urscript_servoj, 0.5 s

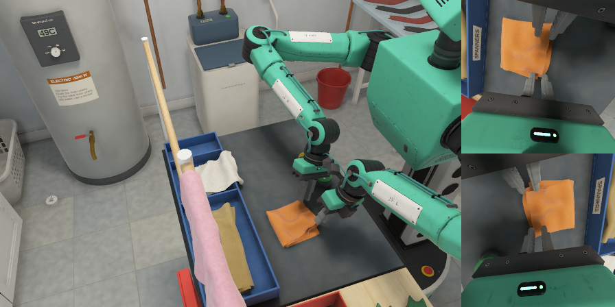R joints 100 14 -103 118 71 -66 9, 466 84 46, 29 27 -92, 93 13 34, 15. L joints 114 49 -122 139 68 -62 11, 451 172 46, 36 -13 -92, -93 -13 -34, 14. Torso joints 503. Base. Camera 828 675 923, -17 -68 -71, -96 29 -5
servoj([1.7368, 0.2509, -1.7943, 2.0603, 1.2366, -1.1457, 0.1600]) # right
rq_move(221) # right
servoj([1.9970, 0.8637, -2.1236, 2.4277, 1.1841, -1.0884, 0.1902]) # left
rq_move(222) # left
set_torso([0.503])
set_base([0.000, 0.000, 0.0000])

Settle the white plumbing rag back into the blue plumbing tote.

servoj([1.8466, 0.2715, -1.7448, 2.1110, 1.3203, -1.2209, 0.2030]) # right
rq_move(205) # right
servoj([2.1170, 0.8334, -2.0640, 2.4471, 1.3086, -1.1174, 0.1650]) # left
rq_move(205) # left
set_base([0.000, 0.000, 0.0001])
